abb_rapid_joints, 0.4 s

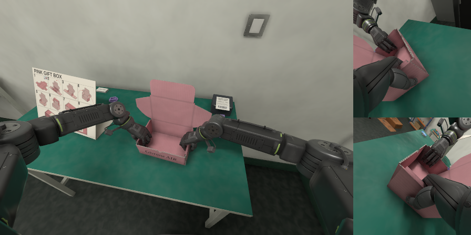R joints 62 38 -83 97 79 -50 -23, 480 -56 37, -1 -5 -100, 23 97 -5, 6, tips 16 36 102, 13 56 108, 4 54 103, -13 54 98, -31 61 95. L joints 77 42 -101 76 121 -60 -83, 516 176 37, 1 6 -100, 24 97 6, 6, tips 14 -39 103, 19 -57 108, 3 -59 105, -15 -59 103, -31 -76 92. Torso joints 730. Base. Camera 135 1 602, 70 0 -71, 0 -100 0
T_ROB_R: MoveAbsJ [61.9,38.3,-83.4,97.4,78.9,-49.8,-22.6], vmax, fine, tool0;
T_ROB_R: g_MoveTo 6.3;
T_ROB_R: Set_thumb [16.0,36.0,102.3];
T_ROB_R: Set_index [12.6,55.6,107.7];
T_ROB_R: Set_middle [4.1,54.2,102.8];
T_ROB_R: Set_ring [-13.0,54.0,97.9];
T_ROB_R: Set_little [-31.2,60.9,94.7];
T_ROB_L: MoveAbsJ [76.8,41.6,-100.7,76.1,120.6,-60.0,-83.3], vmax, fine, tool0;
T_ROB_L: g_MoveTo 5.7;
T_ROB_L: Set_thumb [14.4,-39.5,102.8];
T_ROB_L: Set_index [19.0,-56.9,107.9];
T_ROB_L: Set_middle [3.2,-58.7,105.4];
T_ROB_L: Set_ring [-15.4,-58.5,103.0];
T_ROB_L: Set_little [-31.2,-76.0,91.5];
Set_torso [730.4];
Set_base [0.0,0.0,0.0];

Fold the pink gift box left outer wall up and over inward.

T_ROB_R: MoveAbsJ [60.9,37.7,-83.7,96.8,76.0,-48.5,-18.7], vmax, fine, tool0;
T_ROB_R: g_MoveTo 0.0;
T_ROB_R: Set_thumb [17.2,48.5,96.7];
T_ROB_R: Set_index [12.6,52.5,107.3];
T_ROB_R: Set_middle [4.3,51.1,101.6];
T_ROB_R: Set_ring [-12.5,53.7,97.7];
T_ROB_R: Set_little [-31.2,61.6,94.7];
T_ROB_L: MoveAbsJ [75.3,39.7,-100.2,73.5,120.8,-60.9,-86.0], vmax, fine, tool0;
T_ROB_L: g_MoveTo 0.0;
T_ROB_L: Set_thumb [17.2,-57.6,93.3];
T_ROB_L: Set_index [18.1,-47.9,105.9];
T_ROB_L: Set_middle [3.3,-56.0,105.2];
T_ROB_L: Set_ring [-15.2,-56.4,101.9];
T_ROB_L: Set_little [-32.7,-77.3,91.4];
Set_base [-0.1,0.2,0.0];
